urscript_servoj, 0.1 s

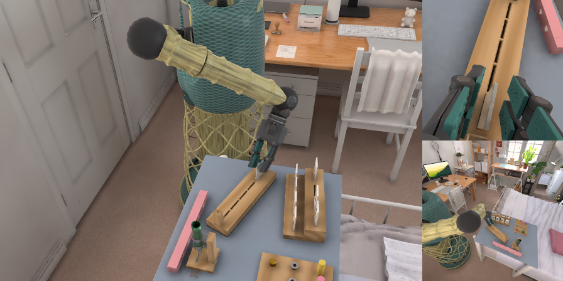R joints 121 8 60 118 84 89 145, 633 42 931, 48 -44 -76, -67 -74 0, 29. Torso joints 565. Camera 1559 -167 1839, -76 4 -64, 10 99 -5
servoj([2.1055, 0.1456, 1.0557, 2.0531, 1.4625, 1.5491, 2.5389])
rq_move(189)
set_torso([0.565])

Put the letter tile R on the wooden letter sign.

servoj([2.1053, 0.1455, 1.0559, 2.0526, 1.4632, 1.5492, 2.5377])
rq_move(155)
